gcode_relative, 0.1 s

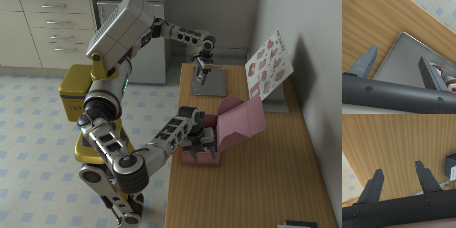R 425 -204 233, 31 1 -95, 95 1 31, 57. L 402 431 115, -17 -7 -98, -33 94 -1, 74. Base. Camera 377 -956 1140, -7 73 -68, 100 9 -1

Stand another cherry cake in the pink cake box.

T2 G91 G1 X1.1 Y20.8 Z-0.1 A0.0 B-0.1 C4.0 S73.8
